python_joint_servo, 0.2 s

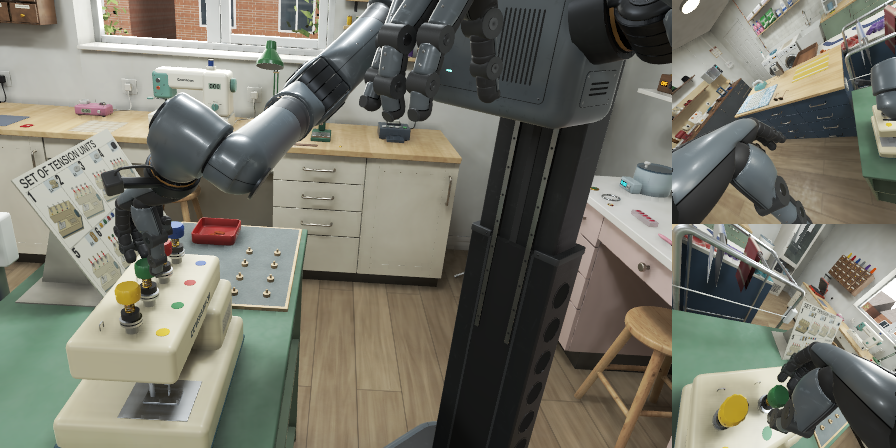R joints 55 7 -44 52 12 -109 121, 660 -123 260, 0 0 -100, 11 -99 0, 38, tips 17 20 124, 26 74 125, 6 74 124, -13 40 67. L joints 37 67 -12 127 61 -95 48, 549 258 542, 0 0 -100, -100 0 0, 96, tips 17 13 122, 29 -106 123, 6 -107 125, -18 -107 121. Torso joints 865. Camera 858 515 597, -59 -70 -40, -78 62 6
right.servo_j([0.957, 0.121, -0.770, 0.900, 0.209, -1.899, 2.110])
right.gripper.move(0.038)
right.move_thumb(0.017, 0.020, 0.124)
right.move_index(0.026, 0.074, 0.125)
right.move_middle(0.006, 0.074, 0.124)
right.move_ring(-0.013, 0.040, 0.067)
left.servo_j([0.642, 1.171, -0.215, 2.209, 1.062, -1.663, 0.837])
left.gripper.move(0.096)
left.move_thumb(0.017, 0.013, 0.122)
left.move_index(0.029, -0.106, 0.123)
left.move_middle(0.006, -0.107, 0.125)
left.move_ring(-0.018, -0.107, 0.121)
torso.move(0.865)

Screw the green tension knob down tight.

right.servo_j([0.961, 0.148, -0.743, 0.983, 0.202, -1.967, 2.080])
right.gripper.move(0.041)
right.move_thumb(0.017, 0.017, 0.124)
right.move_index(0.026, 0.077, 0.125)
right.move_middle(0.006, 0.077, 0.124)
left.servo_j([0.640, 1.171, -0.215, 2.210, 1.061, -1.663, 0.837])
